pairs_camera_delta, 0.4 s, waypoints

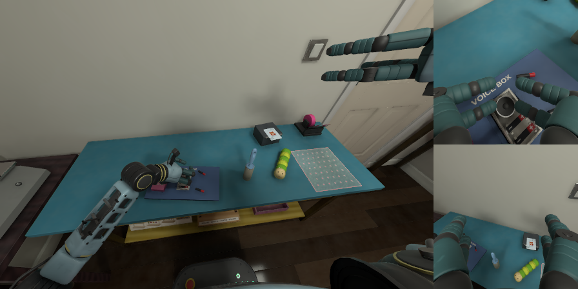R 245 -151 255, -47 -37 80, 87 -33 36, 112, tips 19 -66 131, 19 66 131, -19 66 131, -19 -66 131. L -119 101 608, 48 5 87, 76 47 -45, 22, tips 19 19 109, 19 -19 109, -19 -20 109, -19 20 109. Base. Camera 558, 0 -69 -73

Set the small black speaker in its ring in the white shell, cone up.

R: position x=+0 y=+0 z=+0 rotation rx=+0.1 ry=+0.0 rz=+0.0 | L: position x=+0 y=+11 z=+12 rotation rx=+0.3 ry=-0.2 rz=+0.2 grip=+1 thumb thumb_x=+0 thumb_y=+0 thumb_z=+0 index index_x=+0 index_y=+0 index_z=+0 middle middle_x=+0 middle_y=+4 middle_z=-2 ring ring_x=+0 ring_y=-4 ring_z=-2 | base forward=+0 left=+0 turn_left=+0.0
